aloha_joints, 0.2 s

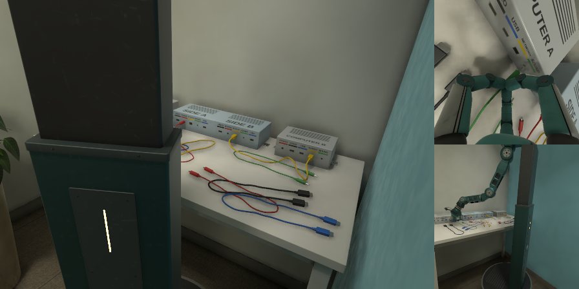R joints -20 17 61 22 -47 87, 558 147 33, 50 -24 -83, -3 -97 25, 1, tips 0 -9 136, 6 3 134, -9 5 136. Torso joints 811. Base. Camera -549 -210 454, 90 5 -43, 7 -100 5
[-0.356, 0.298, 1.073, 0.381, -0.820, 1.519, 0.00, 0.000, -0.009, 0.136, 0.006, 0.003, 0.134, -0.009, 0.005, 0.136, 0.811, 0.000, 0.000, 0.000]

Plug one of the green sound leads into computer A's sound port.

[-0.346, 0.311, 1.054, 0.390, -0.815, 1.504, 0.00, 0.000, -0.002, 0.131, -0.001, -0.001, 0.128, 0.001, -0.001, 0.128, 0.811, 0.000, 0.000, 0.000]
